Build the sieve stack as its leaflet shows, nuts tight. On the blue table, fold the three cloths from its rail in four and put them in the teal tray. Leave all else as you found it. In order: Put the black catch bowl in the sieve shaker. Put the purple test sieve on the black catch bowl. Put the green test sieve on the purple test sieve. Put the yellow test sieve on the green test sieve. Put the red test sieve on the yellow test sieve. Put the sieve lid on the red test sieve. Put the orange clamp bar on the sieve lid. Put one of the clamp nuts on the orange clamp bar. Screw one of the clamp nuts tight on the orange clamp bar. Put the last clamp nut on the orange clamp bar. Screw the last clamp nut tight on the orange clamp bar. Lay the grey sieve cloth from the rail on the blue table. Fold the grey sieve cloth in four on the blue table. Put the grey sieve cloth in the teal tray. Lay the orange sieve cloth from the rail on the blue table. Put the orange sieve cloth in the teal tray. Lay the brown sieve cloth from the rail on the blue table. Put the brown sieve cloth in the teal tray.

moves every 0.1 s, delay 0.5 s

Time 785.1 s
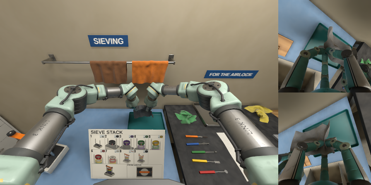C537 R521640391494592539556535425003t500489643i508504643m491504643e570558321 L492640391506592539543462582003t500511644i506497643m491496644e439564322 E500536

R509516511514501500500 L509516512514501500500
R507514510512501500500 L507515511512501500500
R506512508510501500500 L505512508510501500500
R503509505508501500500 L503509506508501500500
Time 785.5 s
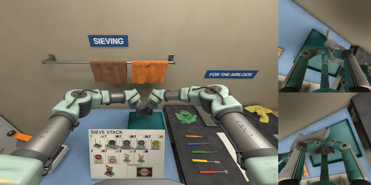C537 R524645397494585553556547431003t500489643i508504643m491504643e573564320 L495645397506584554544449574003t500511644i506497643m491496644e442570321 E500536

R502507503507500500500 L502507503506500500500
L500503501504500500500
hold
hold
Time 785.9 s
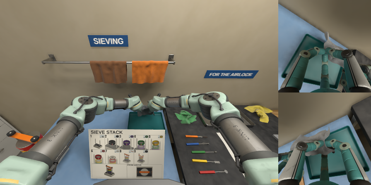C537 R527650402495576565555557439003t500489643i508504643m491504643e574571319 L498650402507575566545439565003t500511644i506497643m491496644e446577320 E500536

hold
hold
hold
R499499499 L499498499
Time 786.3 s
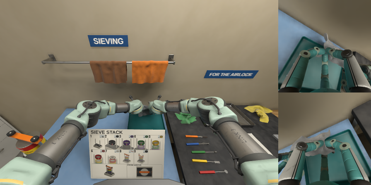C537 R528653403495571570554561443003t500489643i508504643m491504643e574575318 L499653404507571571546435561003t500511644i506497643m491496644e447580319 E500536

hold
L499498499
R499498498
hold
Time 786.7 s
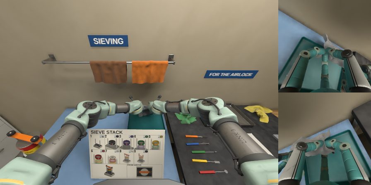C537 R528653403495571571554561443003t500489643i508504643m491504643e574575318 L499653404507570571546435560003t500511644i506497643m491496644e447580319 E500536

hold
hold
hold
hold
hold
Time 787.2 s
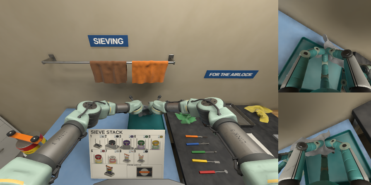C537 R528653404495571571554561443003t500489643i508504643m491504643e574575318 L499653404507570571546435560003t500511644i506497643m491496644e447580319 E500536

hold
R499500499 L499500499
R499501501 L499501501501500500500
R499503502 L499504502
R499505504501500500500 L499505503
R500507504502501500500 L499508503501500499500
R499509504 L499509503502500499500
R499509502502500499500 L498509502
R498508501502500499500 L499508501503500500500
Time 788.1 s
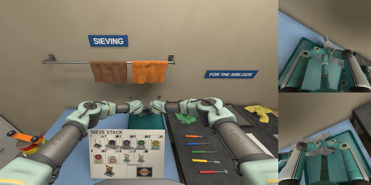C537 R528654404495571571554561443003t500489643i508504643m491504643e573576318 L499654405507570571546434560003t500511644i506497643m491496644e448581319 E500536

R499507498 L499507498
R500507496 L499507496501500500500
R500506494500500500500 L499506494
R500506492 L499506492499500500500
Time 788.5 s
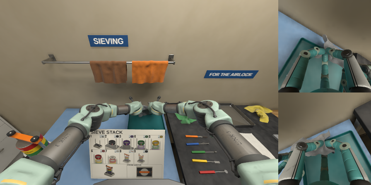C537 R528657406495569572554562443003t500489643i508504643m491504643e570579318 L499657407508569572545433559003t500511644i506497643m491496644e450585318 E500536

R500505491499500500500 L499505490499500500500
R500505490 L498505490
R499504490498500500500 L499505489498500500500
R499504490497500500500 L499504490497500500500
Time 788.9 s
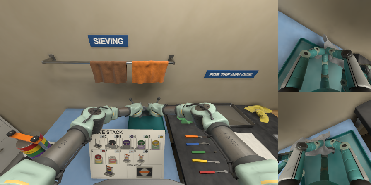C537 R528660406496569573555562444003t500489643i508504643m491504643e569582317 L499660407508568573545432558003t500511644i506497643m491496644e451587317 E500536

R499504490497500500500 L499503489496500500500
R500503489497500500500 L499503489496500500500
R500504488496500500500e498498501 L499503488497500500500
R500503488496500500500e498497501 L499503488497500500500
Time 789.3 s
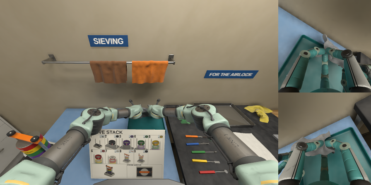C537 R528663404496570572554562443003t500489643i508504643m491504643e570583317 L498663404508569572545433559003t500511644i506497643m491496644e450588317 E500536

R499502488496500500500 L499502487497500500500
R499502487497500500500 L498502487496500500500
R500501488497500500500 L499501488
R500501489497500500500 L499501489497500500500
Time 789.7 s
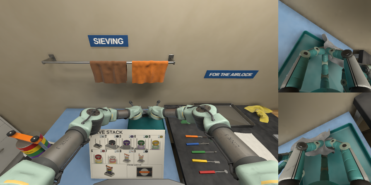C537 R527665400495572569554560441003t500489643i508504643m491504643e571583317 L498665401508572569545436562003t500511644i506497643m491496644e449588317 E500536

R500500491 L500500491
R500500493 L499500493
L499499495499500500500
R500499497
